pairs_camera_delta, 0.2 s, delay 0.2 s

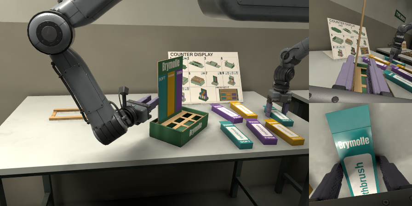R 602 57 1256, -3 94 34, 100 1 7, 70. L -8 -10 939, 57 -38 73, 82 21 -53, 26. Base. Camera 481, 3 -94 -34

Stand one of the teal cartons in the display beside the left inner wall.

R: position x=+0 y=+0 z=+0 grip=-6 | L: position x=+0 y=+0 z=+0 rotation rx=-0.1 ry=+0.0 rz=+0.0 | base forward=+0 left=+0 turn_left=+0.0
